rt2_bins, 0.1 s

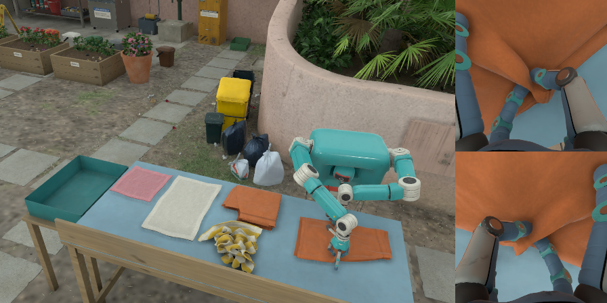R 612 -85 813, -2 1 -100, 16 99 0, 4, tips 0 -7 119, 79 0 120, 0 10 120, -77 0 121. L 403 -56 815, 0 1 -100, -15 -99 -1, 4, tips 0 7 122, 79 0 120, 0 -10 121, -79 0 121. Base. Camera 1799 -524 2095, -84 -8 -54, -12 99 5

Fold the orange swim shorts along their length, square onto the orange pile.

0 128 128 128 128 128 128 255 128 128 128 128 128 128 128 128 128 128 128 128 128 128 128 128 128 128 255 128 128 128 128 128 128 128 128 128 130 128 129 128 128 128
